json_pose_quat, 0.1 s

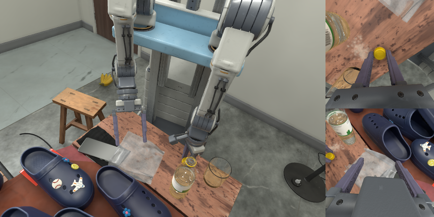R 691 -2 823, 58 40 -71, 57 -82 0, 80. L 614 196 719, 0 0 -100, -77 -64 0, 30. Camera 1042 178 1382, -69 -18 -70, -37 92 12
{"right": {"position": [0.691, -0.002, 0.823], "rotation": [0.114, -0.882, -0.278, -0.364], "gripper": 0.080}, "left": {"position": [0.614, 0.196, 0.719], "rotation": [0.001, -0.906, 0.423, -0.001], "gripper": 0.030}}

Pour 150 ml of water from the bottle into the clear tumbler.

{"left": {"position": [0.614, 0.196, 0.770], "gripper": 0.021}}
